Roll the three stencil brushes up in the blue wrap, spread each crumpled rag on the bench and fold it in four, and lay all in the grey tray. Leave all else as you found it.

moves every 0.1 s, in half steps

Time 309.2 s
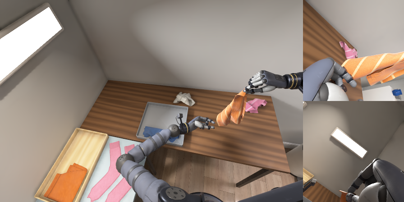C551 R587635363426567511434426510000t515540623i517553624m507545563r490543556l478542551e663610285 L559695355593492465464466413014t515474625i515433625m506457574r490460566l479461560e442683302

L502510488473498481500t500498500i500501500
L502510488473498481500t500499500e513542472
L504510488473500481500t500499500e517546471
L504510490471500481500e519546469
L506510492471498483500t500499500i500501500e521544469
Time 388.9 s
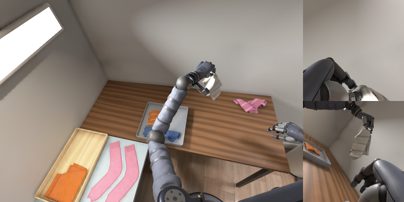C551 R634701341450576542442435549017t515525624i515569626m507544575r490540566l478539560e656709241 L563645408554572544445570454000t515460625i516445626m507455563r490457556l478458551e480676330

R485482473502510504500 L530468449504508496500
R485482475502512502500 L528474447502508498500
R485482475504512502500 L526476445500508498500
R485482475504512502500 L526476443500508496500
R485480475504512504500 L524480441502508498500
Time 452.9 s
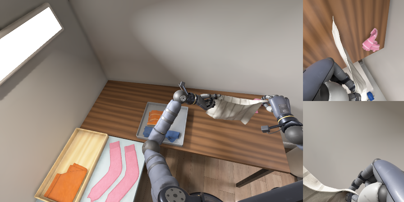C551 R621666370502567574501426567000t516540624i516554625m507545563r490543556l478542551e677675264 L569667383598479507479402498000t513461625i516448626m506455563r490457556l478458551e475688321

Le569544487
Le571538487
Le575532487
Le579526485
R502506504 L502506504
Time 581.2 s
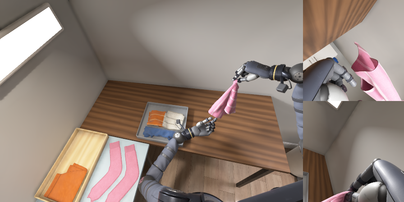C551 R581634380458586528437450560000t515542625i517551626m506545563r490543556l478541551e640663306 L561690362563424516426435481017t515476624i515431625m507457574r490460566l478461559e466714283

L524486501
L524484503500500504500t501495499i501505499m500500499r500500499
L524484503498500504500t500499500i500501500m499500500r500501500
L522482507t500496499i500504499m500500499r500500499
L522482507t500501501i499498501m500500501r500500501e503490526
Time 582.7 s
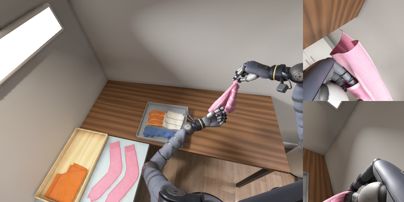C551 R581634380458586528437450560000t515542625i517551626m506545563r490543556l478541551e640663306 L575676368565425517428433482013t515473625i516434625m506457574r490460566l478461559e470708299

L500500500
hold
hold
L502496502
L502494506t500496500i500502501
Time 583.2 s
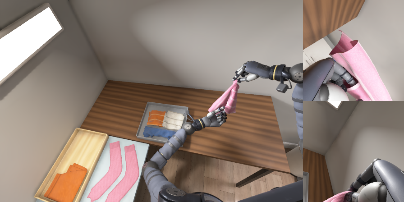C551 R581634380458586528437450560000t515542625i517551626m506545563r490543556l478541551e640663306 L575676368565425517428433482013t515473625i516434625m506457574r490460566l478461559e470707299

L502494506t500494499i500502500r500500499
L502496504t501487496i501510497m500500498r500500497l501500499
L502496502t500499500i500502500m499500500r499500500l500500501
Li499499501m500500501r500500501
Lt499502501i499498501m500500501r500500501l500500501
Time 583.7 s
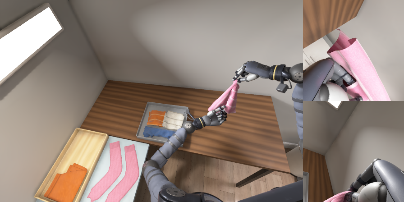C551 R581634380458586528437450560000t515542625i517551626m506545563r490543556l478541551e640663306 L576675369565425517428433482005t515467624i516438625m506457574r490460566l478461560e470707301

Lt501492498i501508498m500500498r500500498l501500498
Lt502483495i503516495m500500497r500500497
Lt502479492i503521492m500500497r500500497l501500497
Lt502478490i504521490m500500497r500500497l501500497
Lt502477489i504522489m500500497r500500497
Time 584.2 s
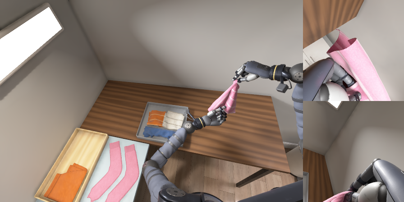C551 R581634380458586528437450560000t515542625i517551626m506545563r490543556l478541551e640663306 L576675369565425517428433482000t516460622i516445623m506457571r490460563l479460556e470707301

Lm500500497r500500497l500500498
Lt503476489i505523489m500500497r500500497l500500498
Li504524488m500500497l500500498
Lt502475489m500500497r500499497l500499498
Lt503475488m500500497l500499498
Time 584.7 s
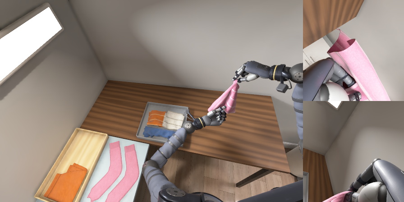C551 R581634380458586528437450560000t515542625i517551626m506545563r490543556l478541551e640663306 L576675369565426517428433482000t516459623i516445624m506456566r490460558l479460553e470707301

Lt503474488i505525487
Lm500499498r500499499l500499499
Ll500499499
Lr500499499
Li505526487r499498499
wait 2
R504500498500502500500 L498500500506498504500t503474487i505526486
R510502496498506500500 L496500500514494509500
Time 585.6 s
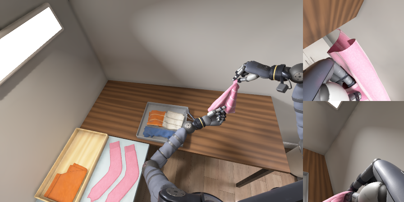C551 R581634380458586528438450560000t515542625i517551626m506545563r490543556l478541551e640663306 L576675369565426516429433481000t516459623i517445624m506455563r490457556l478458551e470707301

R516502495498510500500 L492498500522490513500
R520504493496512500500 L490498500525490517500
R522504493496512502500 L490498502527488519500
R520504493496512502500 L490496502527488517500
R522506495498512500500 L490498502529488517500
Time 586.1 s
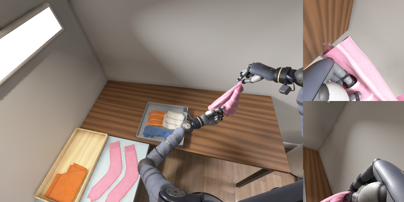C551 R586635379460587530445451568000t515542625i517551626m506545563r490543556l478541551e644665303 L574675369575434507442430459000t516459623i517445624m506455563r490457556l478458551e464703302

R522506493496512500500 L492496502529488517500
R520508493496512502500 L492496502527488519500
R520508493496512502500 L492496504527488519500
R520510493496512500500 L492496504529488517500
R520510493496514500500 L496494504527488517500
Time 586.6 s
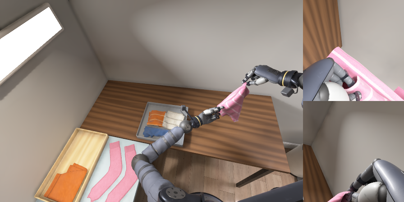C551 R592637377463587531453453575000t515542625i517552626m506545563r490543556l478541551e648667301 L572675370584446500459436435000t517459623i517445624m506455563r490457556l478458551e458695306

R518510493496514502500 L496494502525490517500e460400553
R518510495498512502500 L494492504525490515500t502474487
R518512495498510500500 L492498506525488517500
R518514493496512500500 L492498506527488519500
R518516491496512502500 L492498506527488519500
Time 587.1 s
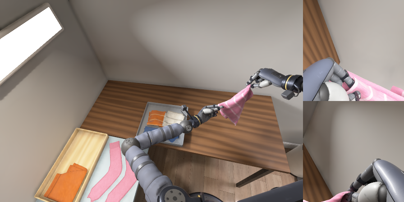C551 R597640375466588533462455581000t515542625i517552626m506545563r490543556l478541551e651670297 L571674371592461497476449417000t515458623i517446624m506455563r490457556l478458551e450669318

R516516491496512502500 L494498504527488519500
R518516493496512500500 L496496504529488519500
R518518493496514500500 L498496502529488517500
R516520493496514502500 L498496502527488517500
R516520493496512502500 L498496502527488519500
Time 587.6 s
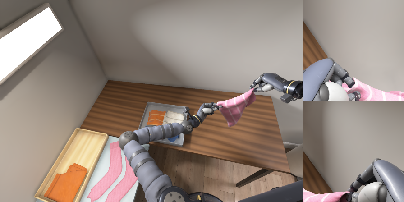C551 R602645373469589534473458587000t515542625i517552626m506545563r490543556l478541551e654673294 L570674372597477500493470405000t515458623i517447624m506455563r490457556l478458551e450659322

R516520493496512500500 L500494504525494521500
R516522493496514500500 L502494504523500525500e502454510
R514524493496514502500 L502494506519504529500
R514526493496512502500 L502494508519504531500
R514526493496512500500 L502496508519506531500
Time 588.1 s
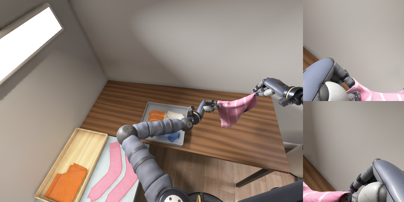C551 R606651372472590534484460590000t515542625i517552626m506545563r490543556l478541551e656677290 L570673373600501499499489401000t515458622i517447624m506455563r490457556l478458551e451648324

R514528493496514500500 L504496506517506531500
R512526492496514500500 L504496506517506531500
R512528492496512502500 L504494506517506531500
R512528492496512502500 L504494506517506531500
R512528492496514500500 L504496506519504531500
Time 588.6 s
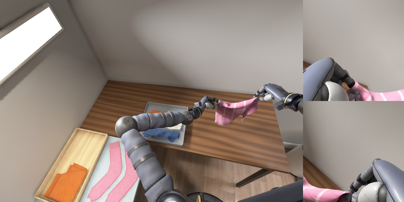C551 R610659370475591534495464593000t515542625i517552626m506545563r490543556l478541551e658682286 L570673375596529495494504400000t514457622i517447624m506455563r490457556l478458551e455632326

R510530492496514500500 L506496504519504531500
R508530492496514502500 L508496504519506531500
R508530494498512502500 L508496504517506533500
R508532494498512500500 L510498502517506533500
R508532492496514500500 L512498500519506531500
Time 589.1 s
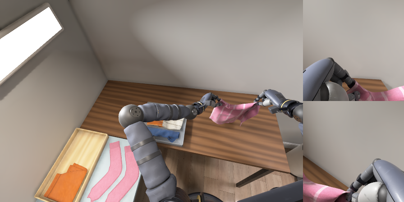C551 R613667368479591534507466594000t515542625i517552626m506545563r490543556l478541551e658686282 L572673376583556498486518403000t514457622i517447624m506455563r490457556l478458551e466612326

R508532492496514502500 L512498500519504531500
R506528494496510502500 L508498500515504527500
R506522496496508500500 L506498500511504520500
R502512498498506500500 L504500500
L502500502502500504500
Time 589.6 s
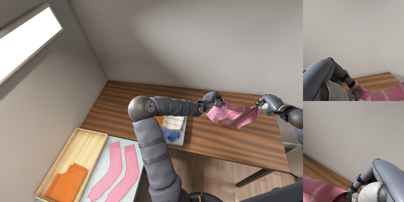C551 R615673367481592533516469594000t515542625i517552626m506545563r490543556l478541551e658689279 L574674377570571503478526406000t514457622i517447624m506455563r490457556l478458551e478600323

hold
hold
L500500498
hold
L500500498
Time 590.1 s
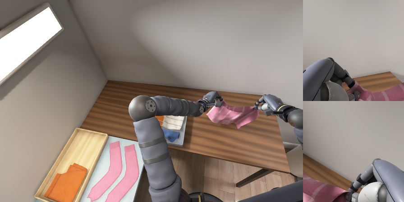C551 R614674367481592533516469594000t515542625i517552626m506545563r490543556l478541551e657689279 L573674377570572503478525406000t514457622i517447624m506455563r490457556l478458551e478599323

R500500500 L500500498
hold
hold
hold
hold
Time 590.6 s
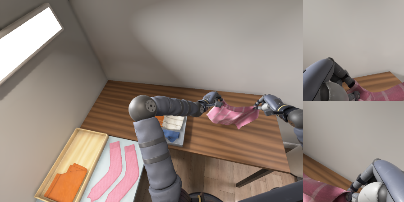C551 R614674367481592533516469594000t515542625i517552626m506545563r490543556l478541551e657689279 L574674377570572503478525406000t514457622i517447624m506455563r490457556l478458551e478599323

hold
hold
hold
R498504496502504506500 L498486498500504502500
R494508494501508514500 L496472498498510502500
R488512490501512522500 L496456498498514504500e479486483
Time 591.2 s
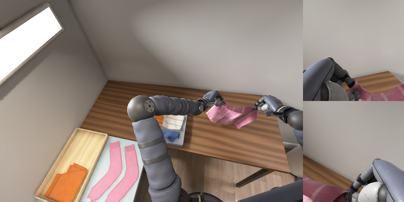C551 R614675366478591534520470593000t515542625i517552626m506545563r490543556l478541551e657691278 L573671376569572500474525407000t514457622i517447624m506455563r490457556l478458551e476598322

R484512489501516526500 L494448498496518506500e477486483
R480514489503518528500 L498442498496520506500
R478516489503518530500 L500444498496520506500
R474516489501516530500 L504446496496520506500
R470512491501516530500 L508446494496520506500e474526507
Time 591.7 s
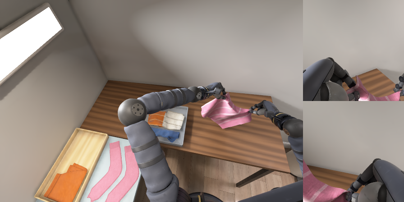C551 R608678364460582540541476588000t515542625i517552626m506545563r490543556l478541551e650700274 L573657375564576486457520412000t514457622i517447624m506455563r490457556l478458551e470598319

R466510493503518530500 L512448492494520506500e479534513
R464510493503518530500 L512452494494518506500e489534516
R462508495501518528500 L514454491496520504500e499530518
R462504495501518528500 L518456491496520504500e507530520
R458500494503518530500 L520458489496520506500e517524521
